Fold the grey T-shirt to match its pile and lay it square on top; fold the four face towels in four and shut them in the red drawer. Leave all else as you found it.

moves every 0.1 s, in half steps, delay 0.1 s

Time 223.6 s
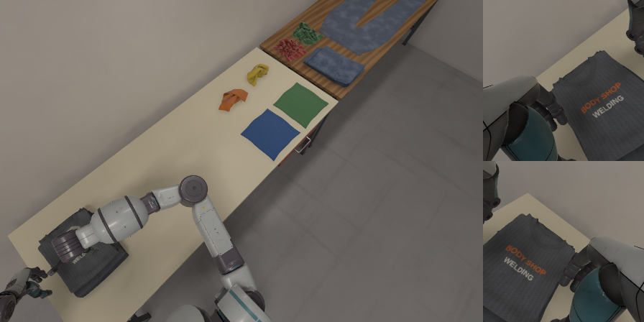C565 R348779282513599490424516562054t521521653i530596655m506597654e458744331 L313779244511599487568483428056t522480653i530404655m506403654e327747121

R512564480512504512500 L522558491512496512500t500498500i500502500e509524459
R509564481512504514500t500505500i500496500m500498500 L520560491512496512500t499501500i500501500e509528461
R507564483512504514500t500502500i500497500m500497500 L517560493514496513500t500499500e509532461
R507564485512506514500i500499500m500499500e501524504 L513562492514496513500t500495500i500504500m500502500e510530463
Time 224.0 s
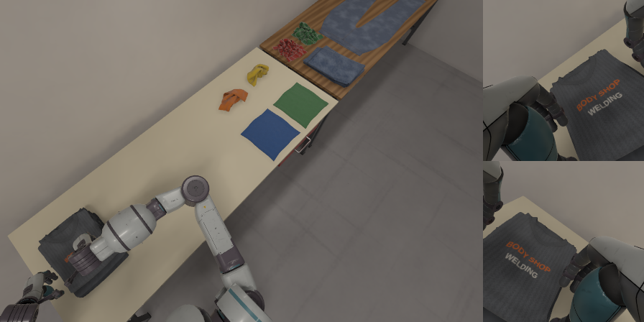C565 R350792278503600498424503565050t521524653i530593655m506595654e459750333 L317791243502600496571496430051t522477653i530406655m506405654e329753113

R506566487512506512500t500505500i500497500m500498500e499524504 L511564494514496511500t500498500i500503500m500503500e510532465
R506566491510504512500t500501500i500499500m500497500e499530504 L509564495512496510500t500499500m500501500e507526471
R503568494510502512500t500502500i500498500m500498500e496534501 L505566497512498512500t500495500i500504500m500502500
R502566498510502512500t500498500i500501500m500498500e499534504 L504566499510498512500t500501500i500499500
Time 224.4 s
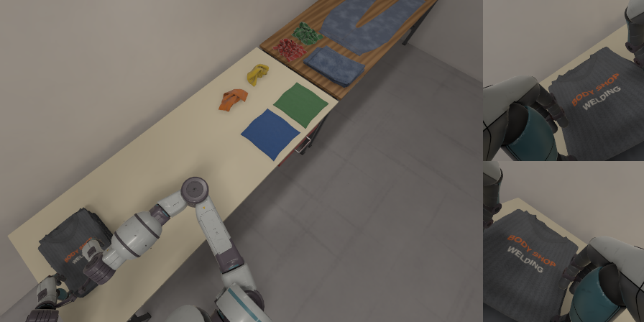C565 R351806276494600506427491568044t522527653i530591655m506592654e459755334 L318804242494600506573509432046t522475653i530409655m506407654e331759106

R502566500509500510500e496534499 L502568498509500510500i500499500
R500566500507500505500e499536504 L502566498507500505500
R500562500504500503500e496534499 L500562498
R500542500e500522502 L500540498502500502500
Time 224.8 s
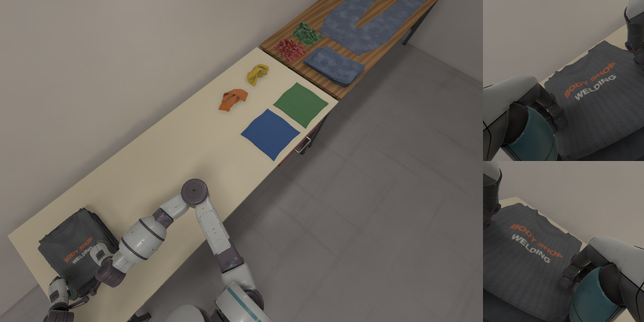C565 R351819276488599512428483567046t521525653i530591655m506591654e459762334 L319817242488599511572516433046t522475653i530409655m506409654e332764103

R500514500 L500514500
hold
hold
hold
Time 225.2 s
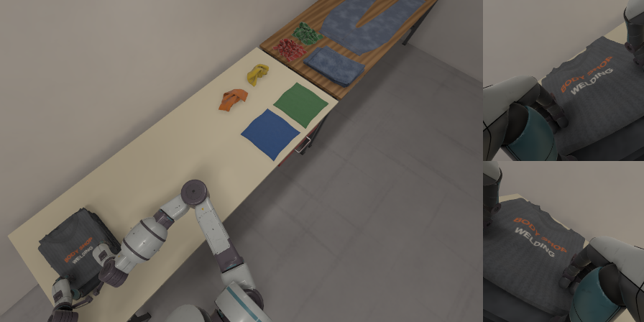C565 R351822276488599512428483567046t521525653i530592655m506591654e458765334 L319821242487598512572517433046t522475653i530409655m506409654e332766102

hold
R500506500 L500504500
R500508500 L500508500
R500510500 L500510500
R500508500 L500510500
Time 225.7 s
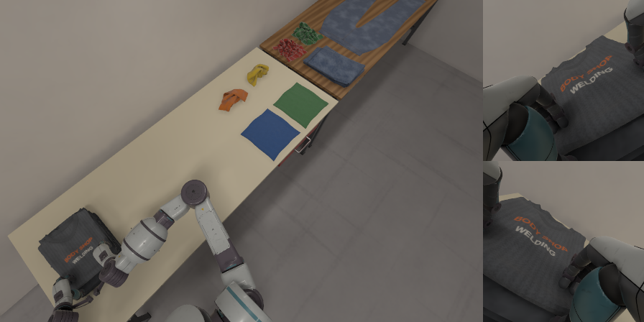C565 R351823276488599512428483567046t521525653i530592655m506591654e458766334 L319822242487598511572517433046t522476653i530409655m506409654e332766102

R500510500 L500510500
R500512502 L500510500
hold
L498506500t500500501
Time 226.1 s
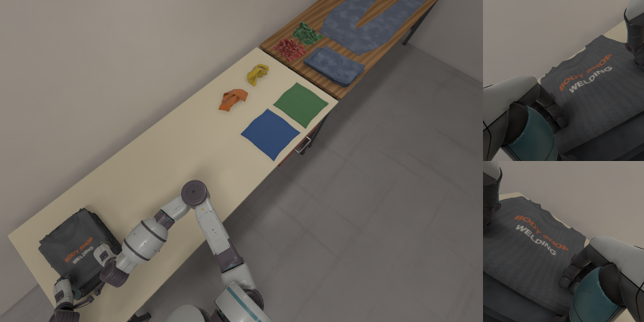C565 R351825276488599512428483567047t521524653i530592655m506591654e458767334 L319823242487598512572517433046t522475653i530409655m506409654e332767102

Ri500499500
hold
Rt500501500 Lt499500500
R498504500500500500500t500502500i500498500m500499500 Lt499498500i500502500m500501500
R498504502t500503500 L498504502t500496499
R497504504t500507499i500496500m500498500 L495504503t500492499i500504500m500502500
R495502503t501511498i500494499m500497499 Lt501488498i500506499m500503499
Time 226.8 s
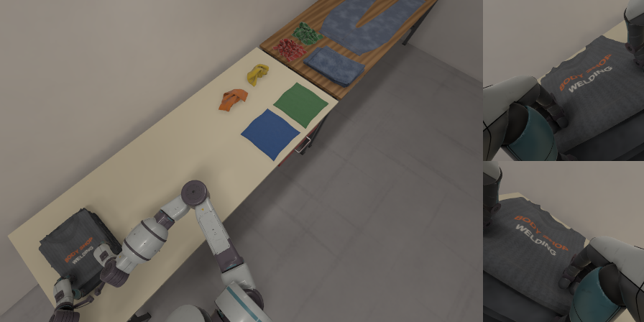C565 R351825276487598512428482567046t521524653i530590655m506591654e458767334 L319823242487598512572517433045t521475654i530410655m506409654e332767102

R495502505t501510498i500495499 L495504503t500492499
R495504505t501511499i500495499m500496500 L495502503498500498500t500492499i500506499m500504500
R495502503496500497500t500507499i500495499m500496500 L495500505497500495500t499503501i500502500m500501501
R495500503495500495500 L495498505495500495500t499504501i500502501m500503501
